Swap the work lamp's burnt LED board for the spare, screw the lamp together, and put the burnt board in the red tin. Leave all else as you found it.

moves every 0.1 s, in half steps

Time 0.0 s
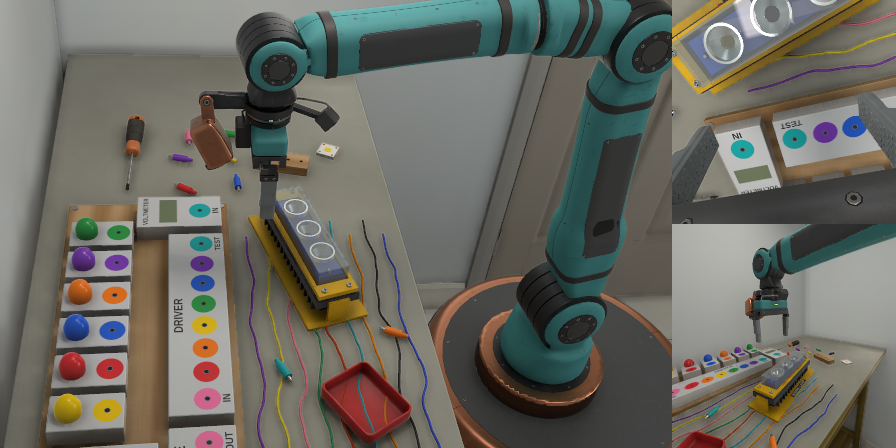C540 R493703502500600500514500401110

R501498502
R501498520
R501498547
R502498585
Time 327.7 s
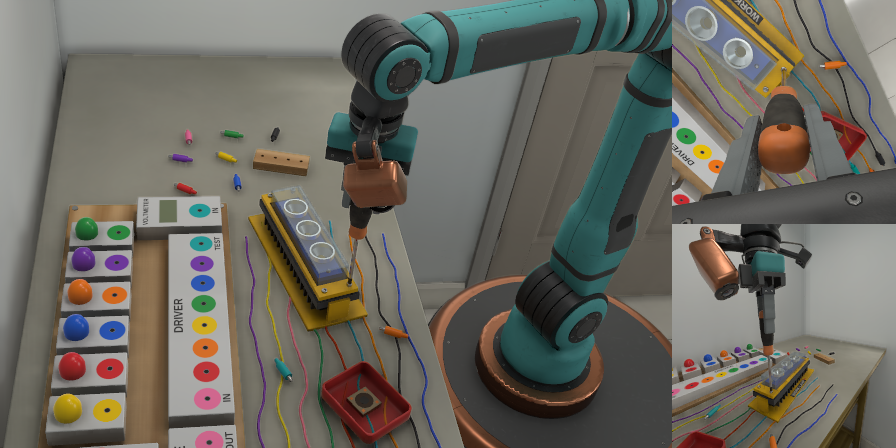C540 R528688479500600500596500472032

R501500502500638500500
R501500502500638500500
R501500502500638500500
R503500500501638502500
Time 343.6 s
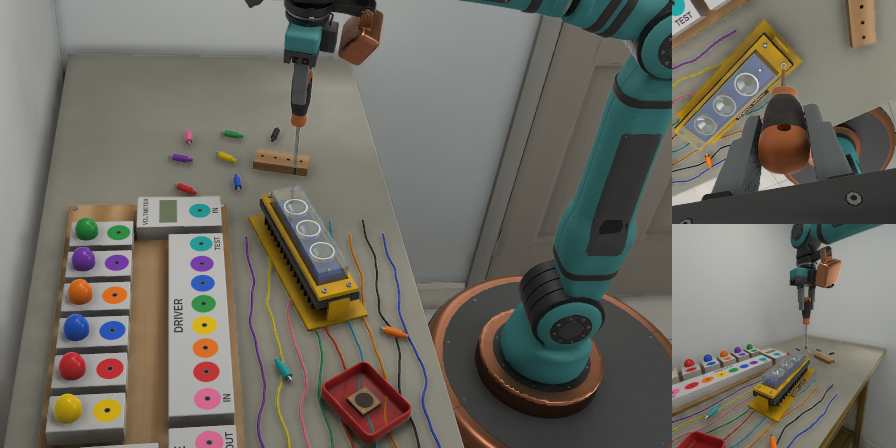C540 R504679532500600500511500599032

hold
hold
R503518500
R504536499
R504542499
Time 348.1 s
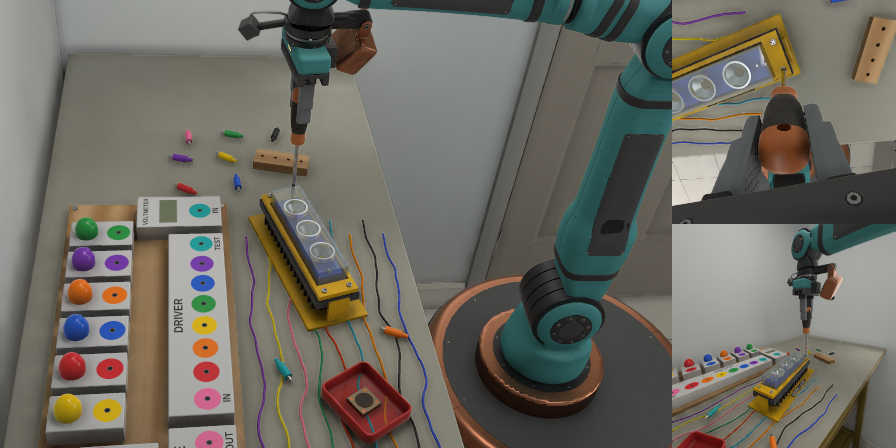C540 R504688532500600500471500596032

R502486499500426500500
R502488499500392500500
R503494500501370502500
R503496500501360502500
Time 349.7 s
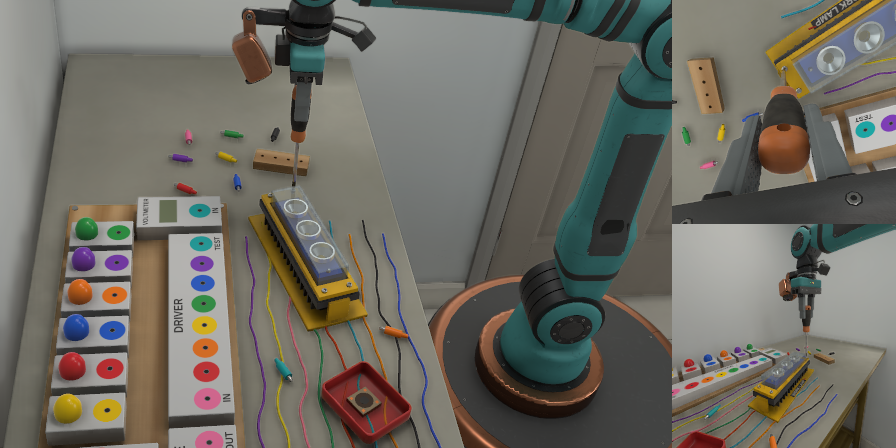C540 R504686532500600500518500402032

R503498500500356500500
R501498502499358498500
R501498502499358498500
R501498502499358498500
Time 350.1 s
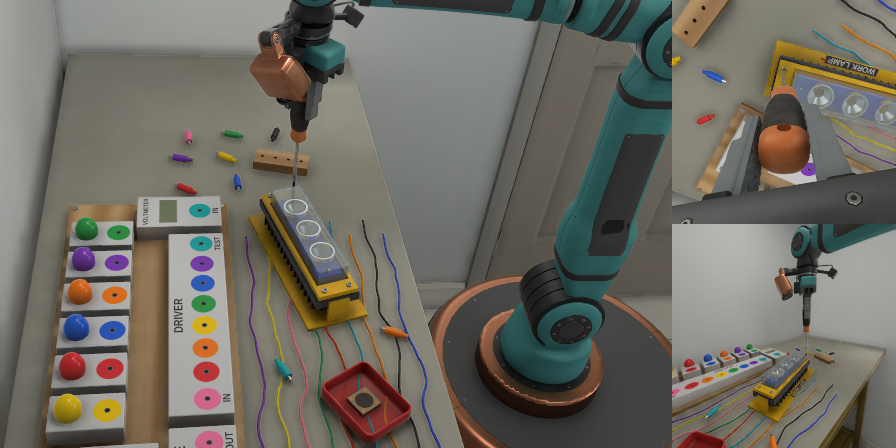C540 R504686532500600500585500447032

R503498500500358500500
R503498500500364500500
R502504499500396500500
R500508500
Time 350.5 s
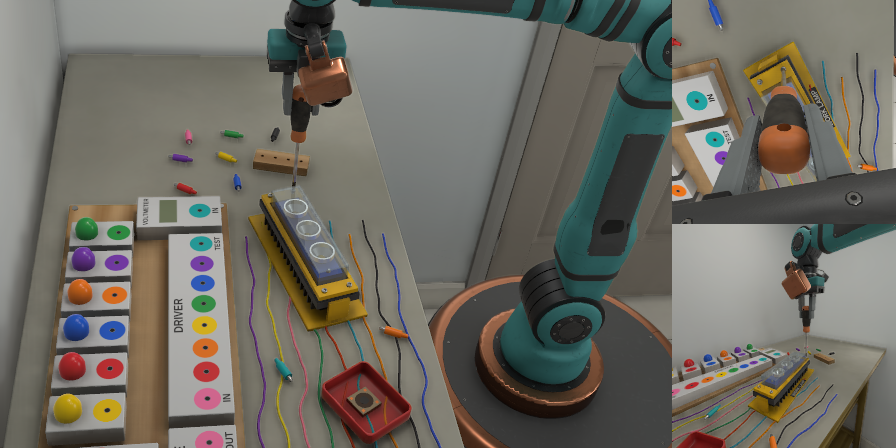C540 R504687532500600500598500522032

R500508500500516500500
R503504500500576500500
R503500500500618500500
R503500500500632500500
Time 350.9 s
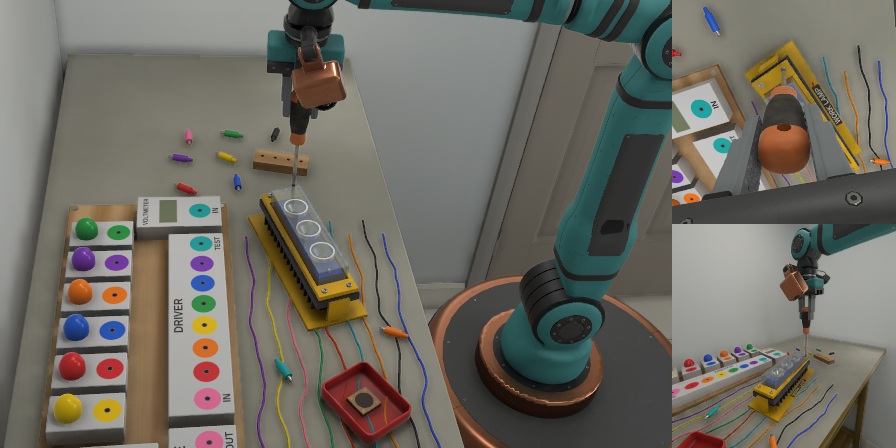C540 R504688532500600500600500496032

R503500500500636500500
R503500500500638500500
R503500500502638499500
R503502500502638499500
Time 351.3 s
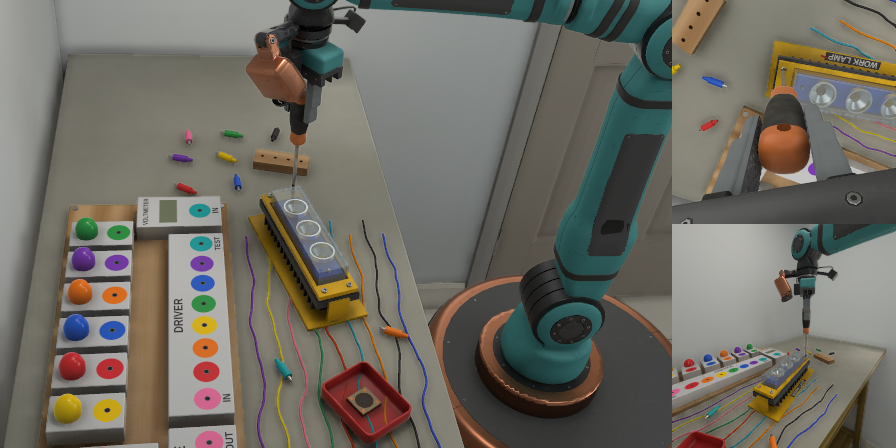C540 R504688532500600499567500426032

R502500499502636499500
R503500500502636499500
R503500500502638499500
R503502500500638500500
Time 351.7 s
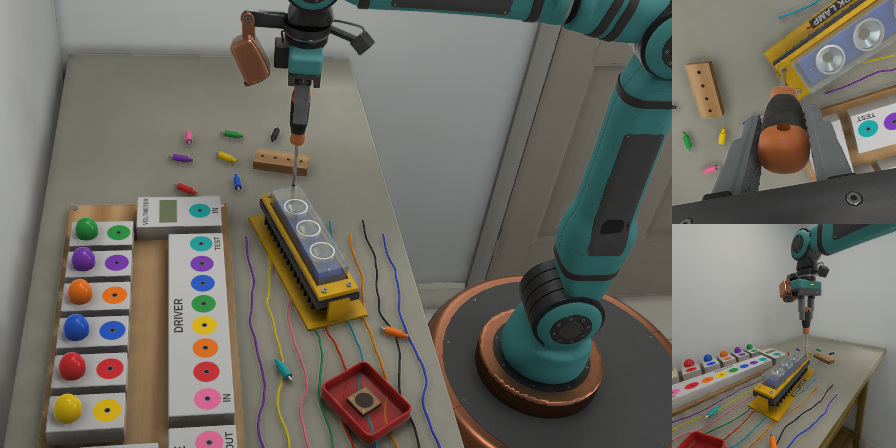C540 R504688532500600500494500400032

R503500500502638499500
R503500500502636499500
R503500500502636499500
R503502500502636499500
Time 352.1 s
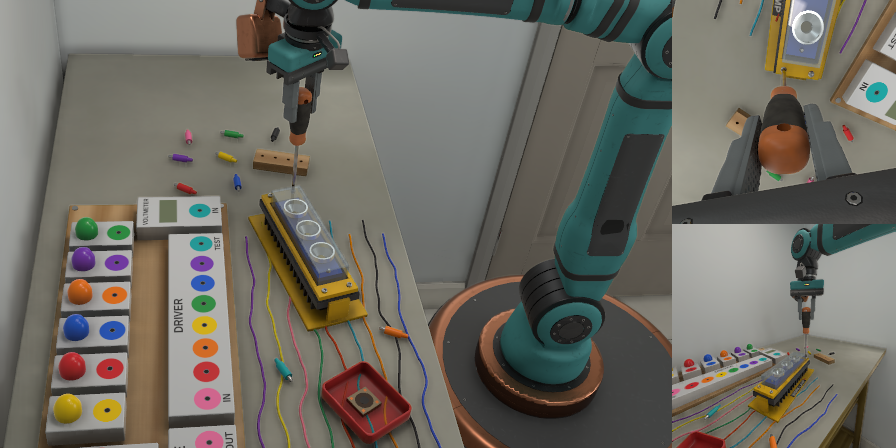C540 R504688532500600500424500435032

R503500500502636499500
R501500502502636499500
R501500502502638499500
R503502500502638499500
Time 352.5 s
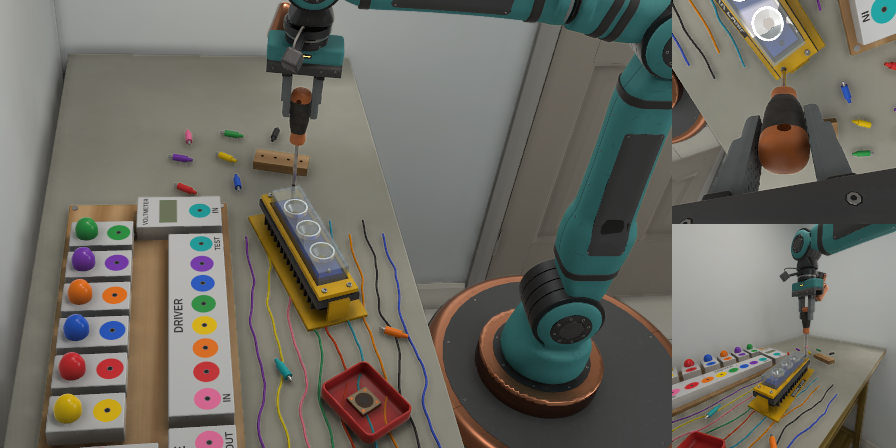C540 R504688532500600500400500508032

R503500500502638499500
R503500500502636499500
R503500500500636500500
R503502500500628500500
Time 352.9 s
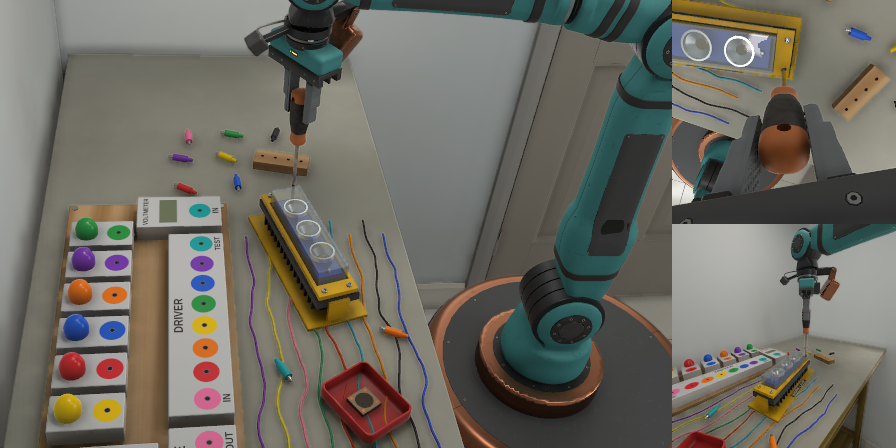C540 R504688532500600500437500577032

R501500502500592500500
R501500502499550498500
hold
hold
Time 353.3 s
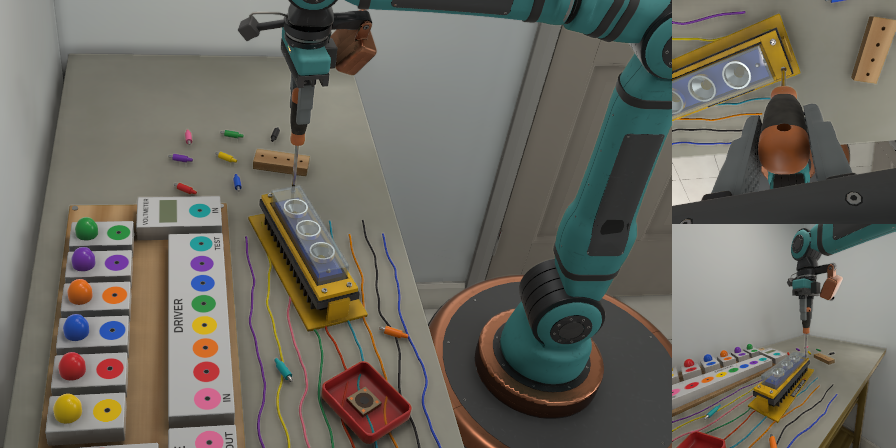C540 R504688532500600500473500596032

hold
hold
R502494499502484499500
R502486499502462499500
